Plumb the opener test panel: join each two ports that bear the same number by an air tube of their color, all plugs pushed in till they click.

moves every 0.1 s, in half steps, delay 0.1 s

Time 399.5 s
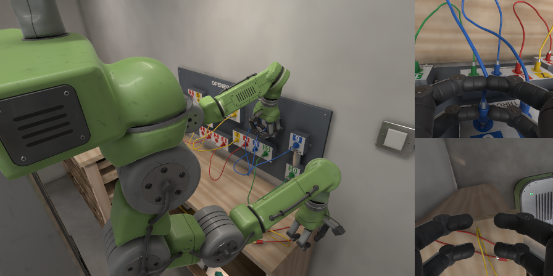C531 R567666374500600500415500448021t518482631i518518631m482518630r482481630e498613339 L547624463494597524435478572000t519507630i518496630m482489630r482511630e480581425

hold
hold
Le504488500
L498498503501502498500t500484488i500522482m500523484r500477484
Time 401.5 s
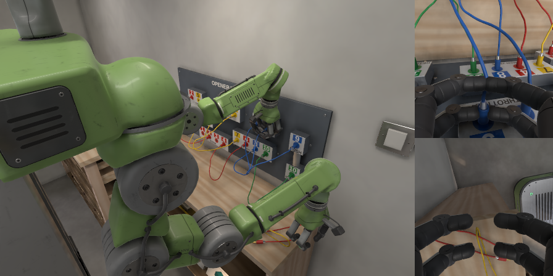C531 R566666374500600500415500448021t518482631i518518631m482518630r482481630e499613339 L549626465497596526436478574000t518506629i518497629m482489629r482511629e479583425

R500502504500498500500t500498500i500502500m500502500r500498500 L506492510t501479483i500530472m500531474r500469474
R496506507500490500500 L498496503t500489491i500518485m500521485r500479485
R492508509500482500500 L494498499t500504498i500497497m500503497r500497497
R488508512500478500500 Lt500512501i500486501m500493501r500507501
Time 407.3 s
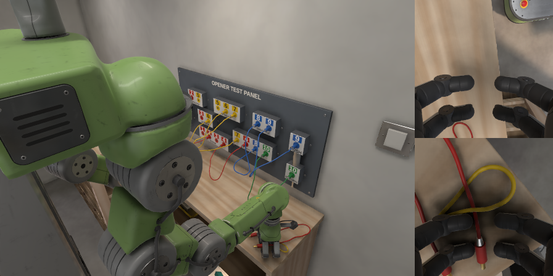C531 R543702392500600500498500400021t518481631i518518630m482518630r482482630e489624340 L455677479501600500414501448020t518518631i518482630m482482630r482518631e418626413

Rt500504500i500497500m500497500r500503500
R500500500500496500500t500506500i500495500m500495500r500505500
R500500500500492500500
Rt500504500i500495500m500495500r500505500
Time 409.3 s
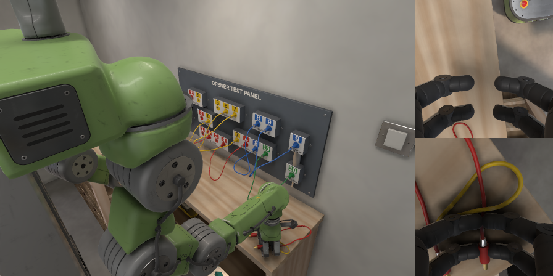C531 R543702392500600500502500400000t518492630i518505630m482511629r482488629e489624340 L456677479501600500414501448020t518518631i518482630m482482630r482518631e418626413

R495488501i500485490
R486476504
R466464515
R446456529
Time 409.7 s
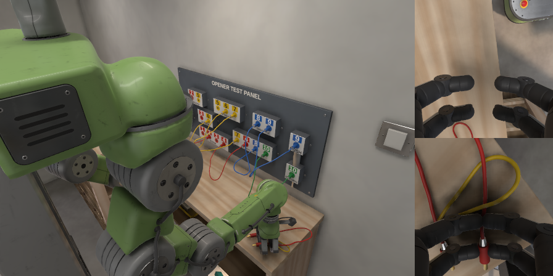C531 R541698393500600500502500400000t518492630i518506630m482511629r482488629e488623339 L456677479500600500414501448020t518518631i518482630m482482630r482518631e418626413

R431458543
R423464552e486488504
R422466558500508500500e491488511
R427466561500518500500e496490519
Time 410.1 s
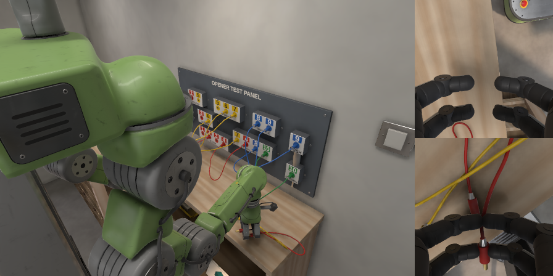C531 R526690403500600500501500400000t518492630i518506630m482511629r482488629e484621338 L455677479500600500414501448020t518518631i518482630m482482630r482518631e418626413

R428468562501538503500e498494527
R431466562501556503500
R436460562502568501500
R439454564502572501500
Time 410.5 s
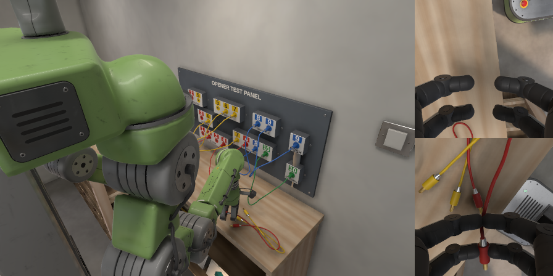C531 R510683417500600500469500405000t518492630i518506630m482511629r482488629e483620344 L456677479500600500414501448020t518518631i518482630m482482630r482518631e418626413

R447444562500574500500
R457432558500574500500
R467422552502574501500
R474414548502574501500
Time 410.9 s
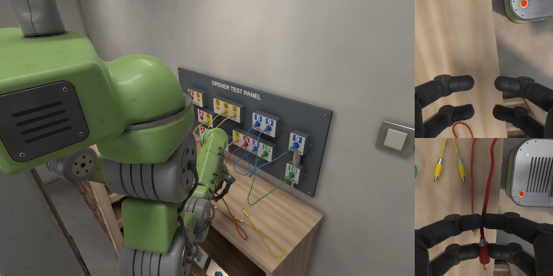C531 R500670431501600500424501435000t518492630i518506630m482511629r482488629e483617354 L455677479500600500414501448020t518518631i518482630m482482630r482518631e418626413

R484410544506572501500
R491408539515572502500
R497406533524572503500
R499404530530572504500
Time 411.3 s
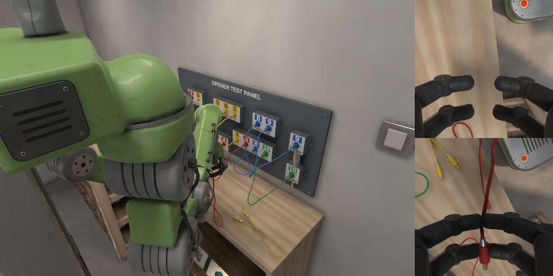C531 R497650441501600508401502485000t518492630i518506630m482511629r482488629e483611363 L455677479501600500414501448020t518518631i518482630m482482630r482518631e418626413

R501404526534572506500
R502406524533572510500
R504404525532570517500
R505402526530568520500
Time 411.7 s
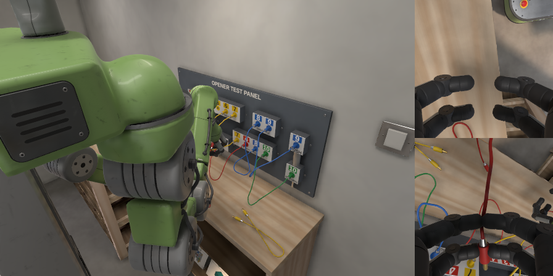C531 R497629447506595530408493538000t518492630i518505630m482511629r482488629e483611364 L455677479501600500414501448020t518518631i518482630m482482630r482518631e418626413

R506400525529568522500
R507398523530566524500
R510396522532566528500e507476532
R513398522534562529500e506476529
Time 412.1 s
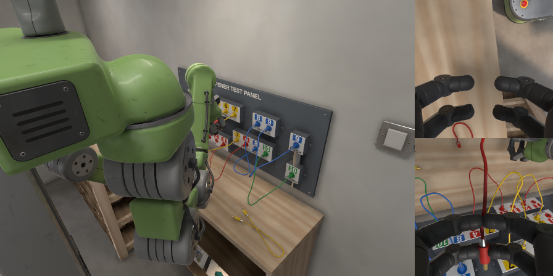C531 R499607454509588547441466573000t518492630i518505630m482511629r482488629e484608370 L455677479501600500414501448020t518518631i518482630m482482630r482518631e418626413

R512402519534556529500
R511412516531546525500
R508438510523528516500
R505462503513512505500
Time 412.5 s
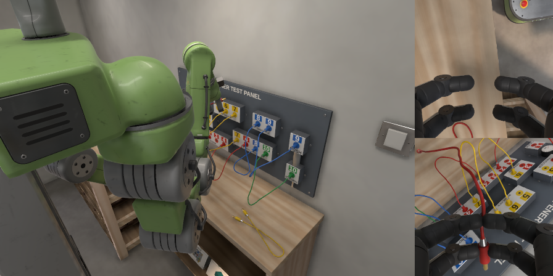C531 R501587459514577563480440578000t518492630i518505630m482511629r482488629e485603377 L455677479501600500414501448020t518518631i518482630m482482630r482518631e418626413

R503482499506504501500
R499492497
hold
hold
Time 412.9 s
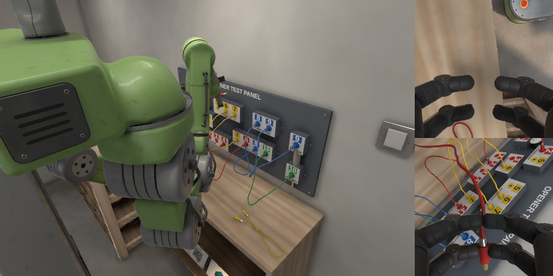C531 R502584460515575565484437576000t518492630i518505630m482511629r482488629e486602378 L455677479501600500414501448020t518518631i518482630m482482630r482518631e418626413

hold
hold
R500500496
hold
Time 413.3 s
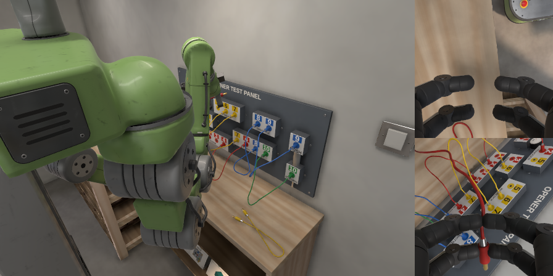C531 R502584460515575565484437576000t518492630i518505630m482511629r482488629e486602378 L455677479501600500414501448020t518518631i518482630m482482630r482518631e418626413

hold
R500498496
hold
hold
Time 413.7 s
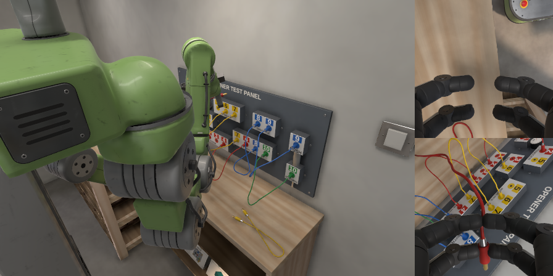C531 R502584459515575565484437576000t518492630i518505630m482511629r482488629e486602378 L455677479501600500414501448020t518518631i518482630m482482630r482518631e418626413

hold
hold
hold
hold
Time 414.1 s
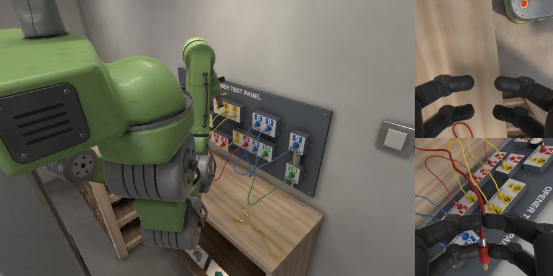C531 R502584459515575565484437576000t518492630i518505630m482511629r482488629e486602378 L455677479501600500414501448020t518518631i518482630m482482630r482518631e418626413

hold
hold
hold
hold
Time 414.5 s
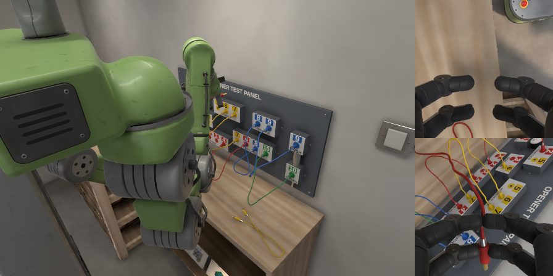C531 R502584459515575565484437576000t518492630i518505630m482511629r482488629e486602378 L455677479501600500414501448020t518518631i518482630m482482630r482518631e418626413

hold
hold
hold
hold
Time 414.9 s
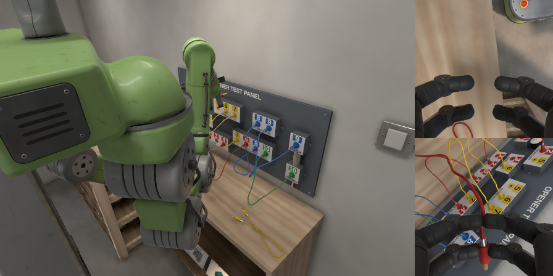C531 R502584459515575565484437576000t518492630i518505630m482511629r482488629e486602378 L455677479501600500414501448020t518518631i518482630m482482630r482518631e418626413

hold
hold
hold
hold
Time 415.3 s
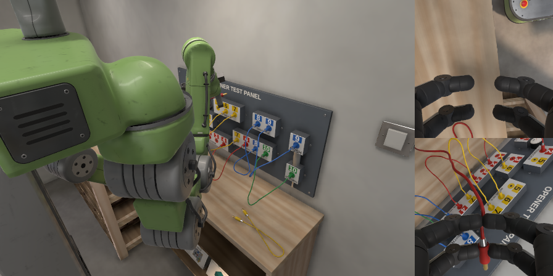C531 R502584459515575565484437576000t518492630i518505630m482511629r482488629e486602378 L455677479501600500414501448020t518518631i518482630m482482630r482518631e418626413

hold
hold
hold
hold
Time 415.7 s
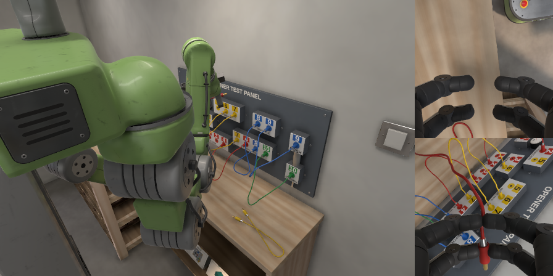C531 R502584459515575565484437576000t518492630i518505630m482511629r482488629e486602378 L455677479501600500414501448020t518518631i518482630m482482630r482518631e418626413

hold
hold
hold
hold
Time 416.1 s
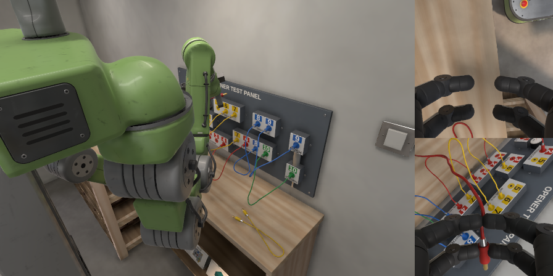C531 R502584459515575565484437576000t518492630i518505630m482511629r482488629e486602378 L455677479501600500414501448020t518518631i518482630m482482630r482518631e418626413

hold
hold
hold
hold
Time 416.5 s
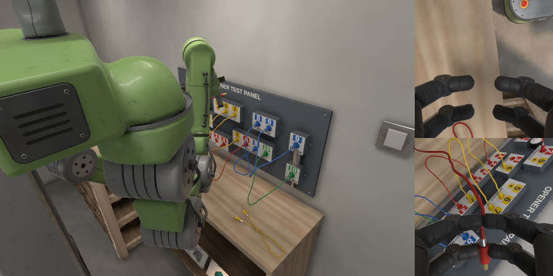C531 R502584459515575565484437576000t518492630i518505630m482511629r482488629e486602378 L455677479501600500414501448020t518518631i518482630m482482630r482518631e418626413

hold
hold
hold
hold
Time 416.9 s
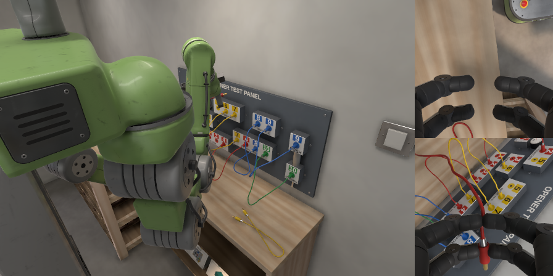C531 R502584459515575565484437576000t518492630i518505630m482511629r482488629e486602378 L455677479501600500414501448020t518518631i518482630m482482630r482518631e418626413

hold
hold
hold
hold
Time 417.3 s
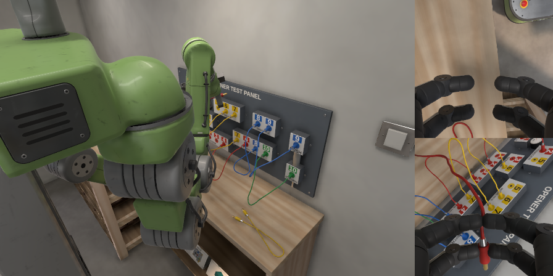C531 R502584459515575565484437576000t518492630i518505630m482511629r482488629e486602378 L455677479501600500414501448020t518518631i518482630m482482630r482518631e418626413

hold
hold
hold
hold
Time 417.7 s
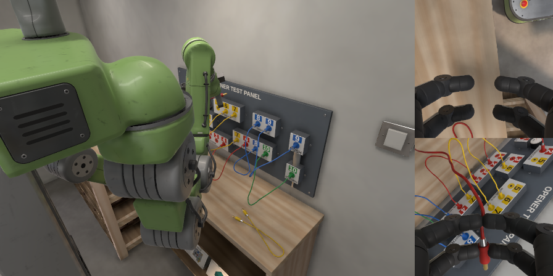C531 R502584459515575565484437576000t518492630i518505630m482511629r482488629e486602378 L455677479501600500414501448020t518518631i518482630m482482630r482518631e418626413

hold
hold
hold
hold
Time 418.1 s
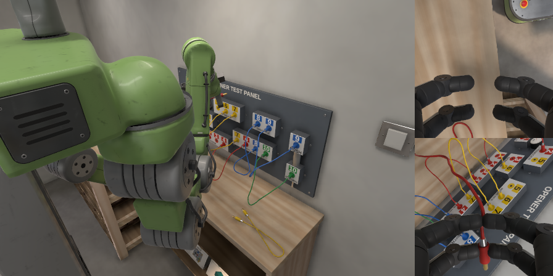C531 R502584459515575565484437576000t518492630i518505630m482511629r482488629e486602378 L455677479501600500414501448020t518518631i518482630m482482630r482518631e418626413

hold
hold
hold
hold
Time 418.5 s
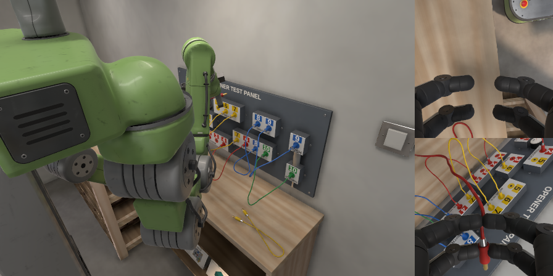C531 R502584459515575565484437576000t518492630i518505630m482511629r482488629e486602378 L455677479501600500414501448020t518518631i518482630m482482630r482518631e418626413

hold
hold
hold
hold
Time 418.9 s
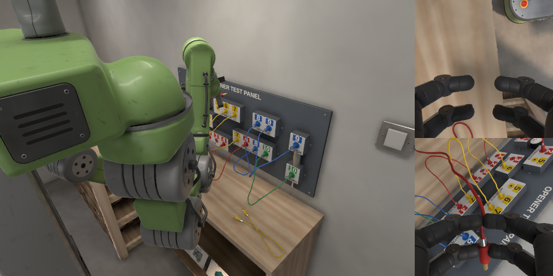C531 R502584459515575565484437576000t518492630i518505630m482511629r482488629e486602378 L455677479501600500414501448020t518518631i518482630m482482630r482518631e418626413

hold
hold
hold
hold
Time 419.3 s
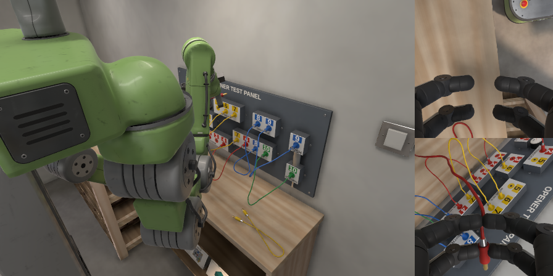C531 R502584459515575565484437576000t518492630i518505630m482511629r482488629e486602378 L455677479501600500414501448020t518518631i518482630m482482630r482518631e418626413

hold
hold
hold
R498498496 Lt500502500i500497500m500498500r500502500
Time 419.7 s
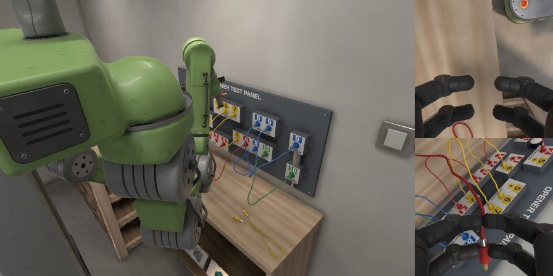C531 R502584459515575565484437576000t518492630i518505630m482511629r482488629e486602378 L455677479501600500414501448020t518518631i518482630m482482630r482518631e418626413

R497500498
R497510501496500502500 Li500498500
R497526501492500502500
R497556501484500504500
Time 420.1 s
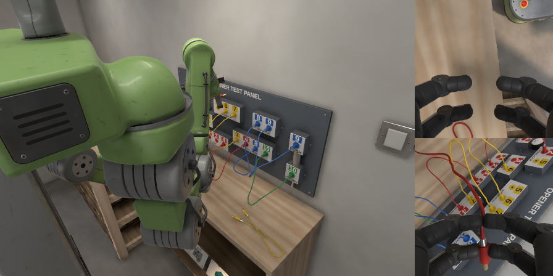C531 R502586460514576564484438577000t518492630i518505630m482511629r482488629e486602378 L455677479501600500414501448024t518520631i518480630m482480630r482520631e418626413

R499586495475500506500
R512606475470504508500
R528614452470510508500
R546620422470516508500
